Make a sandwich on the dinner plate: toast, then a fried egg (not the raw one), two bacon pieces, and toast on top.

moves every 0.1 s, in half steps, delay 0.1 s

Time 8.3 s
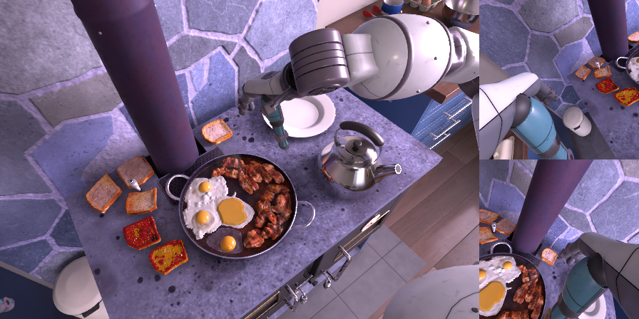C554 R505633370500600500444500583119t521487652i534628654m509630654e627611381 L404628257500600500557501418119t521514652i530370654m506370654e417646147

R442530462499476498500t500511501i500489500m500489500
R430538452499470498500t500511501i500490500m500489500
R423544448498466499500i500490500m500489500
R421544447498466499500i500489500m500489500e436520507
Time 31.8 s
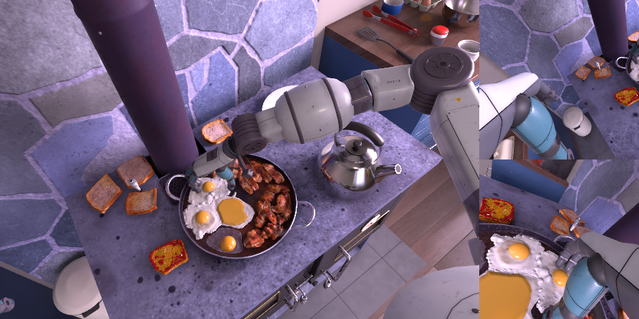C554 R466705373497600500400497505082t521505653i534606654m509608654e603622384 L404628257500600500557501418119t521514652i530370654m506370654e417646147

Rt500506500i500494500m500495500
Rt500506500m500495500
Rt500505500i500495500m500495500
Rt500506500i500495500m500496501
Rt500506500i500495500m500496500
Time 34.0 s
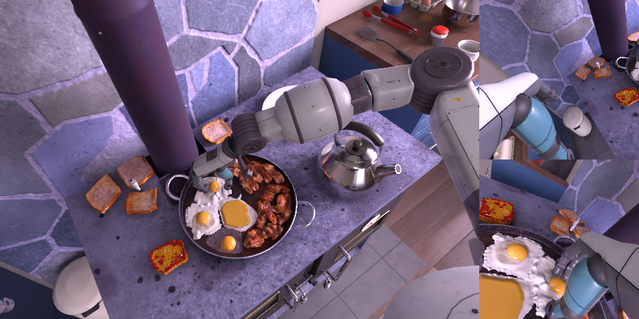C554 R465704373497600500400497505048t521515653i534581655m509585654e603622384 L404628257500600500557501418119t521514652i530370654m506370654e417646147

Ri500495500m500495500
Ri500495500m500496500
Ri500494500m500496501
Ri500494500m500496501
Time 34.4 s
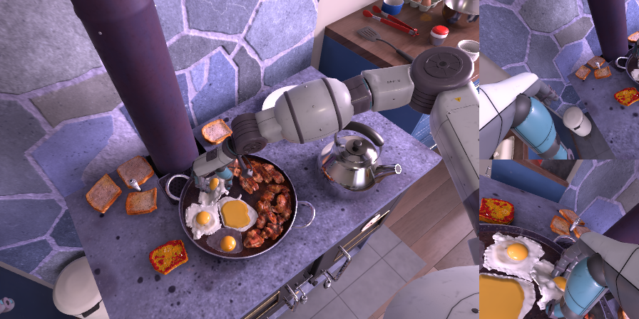C554 R466704373497600500400497505041t521516653i534575655m509579654e603622384 L404628257500600500557501418119t521514652i530370654m506370654e417646147

R501512502i500494500m500496501
Ri500494500m500495500
R502510501i500494500m500495500
Ri500493500m500495500
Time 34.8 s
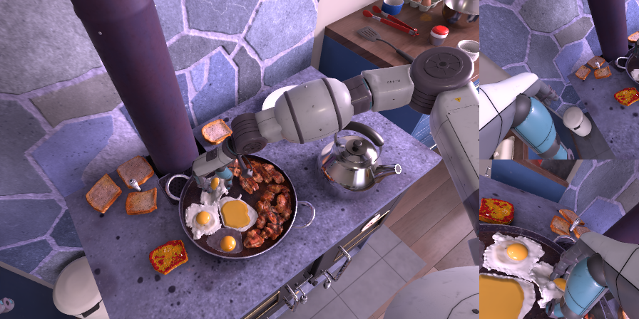C554 R466704373497600500400497505034t521516653i534568655m509573654e603622384 L404628257500600500557501418119t521514652i530370654m506370654e417646147

Ri500493499m500496500
Rm500496500
Rm500496500
Rm500496501
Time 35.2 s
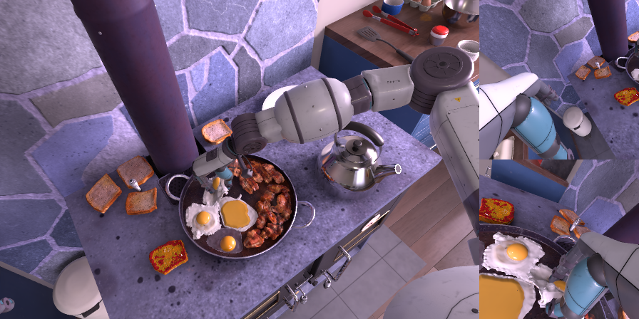C554 R466704373498600500400498505028t521516653i534561654m509567654e603622384 L404628257500600500557501418119t521514652i530370654m506370654e417646147

Rm500497501
R501512502m500496501
Rt500510500m500501500
R502510501t501520498i498496498m500497498
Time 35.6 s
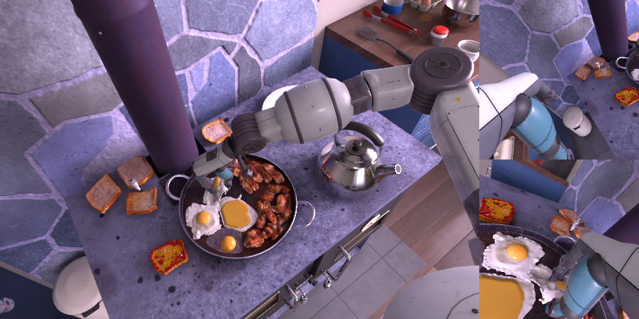C554 R465704373498600500400498505025t521516653i534560654m509562654e603622384 L404628257500600501557501418119t521514652i530370654m506370654e417646147

Rt502530496i497491497m499493496
Rt503533493i496489496m499488495
Rm499490496
Rt502521494i497491496m499491496
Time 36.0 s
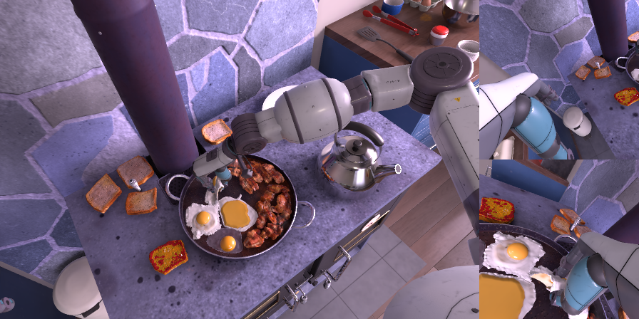C554 R466705373498600500400498505000t522536652i532557653m508557652e603622384 L404628257500600500557501418119t521514652i530370654m506370654e417646147

Rt502521494
hold
R501508502t502522494
R499498502
R499484502
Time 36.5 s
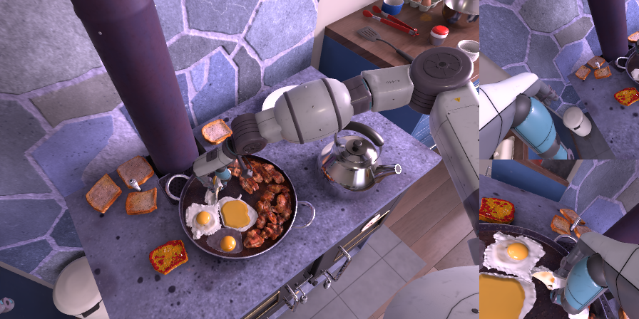C554 R466705373498600500400498505000t521538652i532556653m507556651e603622384 L404628257500600500557501418119t521514652i530370654m506370654e417646147

R499466502
R502442501e507474496
R502430499e508464494
R501440498e503472495
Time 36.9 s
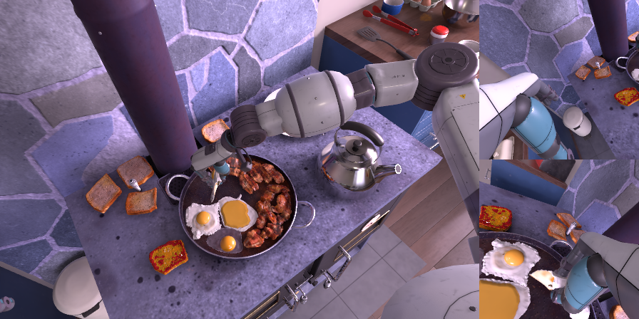C554 R466696374498600500400498505000t521538652i532556653m507556652e604619384 L404628257500600500557500418119t521514652i530370654m506370654e417646147

R498460499e501482496
R499482502
hold
hold
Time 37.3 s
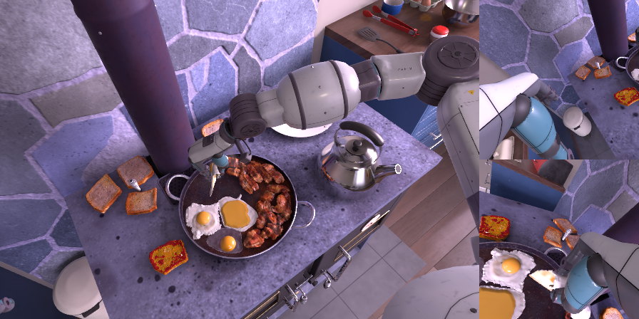C554 R466688374498600500400498505000t520538652i532556653m507556652e605614383 L404628257500600500557501418119t521514652i530370654m506370654e417646147

hold
hold
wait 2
R511490513
R525480532
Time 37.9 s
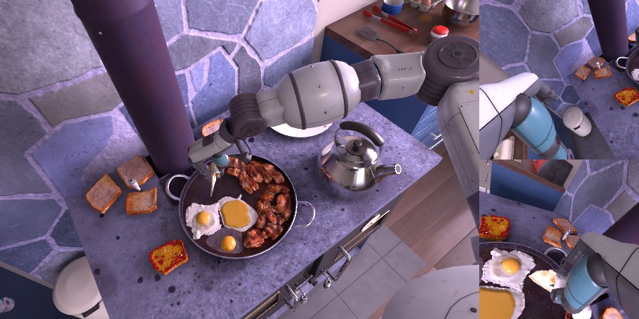C554 R466688374498600500400498505000t520538652i532556653m507556652e605614383 L404628257500600500557501418119t521514652i530370654m506370654e417646147

R542474551500498500500
R553474566e552504500
R560478576501496498500e556508499
R562482579e556516499
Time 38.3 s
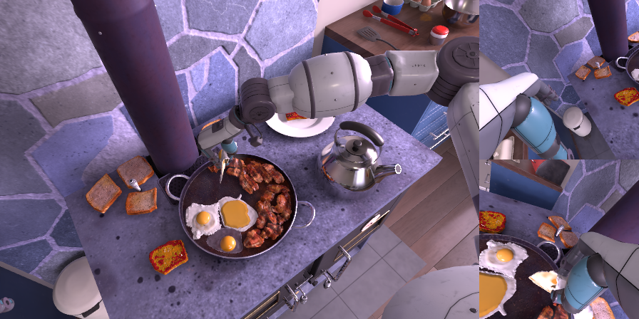C554 R474683384498600500400498505000t520538652i532556653m507556652e614615383 L404628257500600501557501418119t521514652i530370654m506370654e417646147

R563492581498496499500e550520499
R564496584e546518498
R564500584501498498500
R565500582501498498500
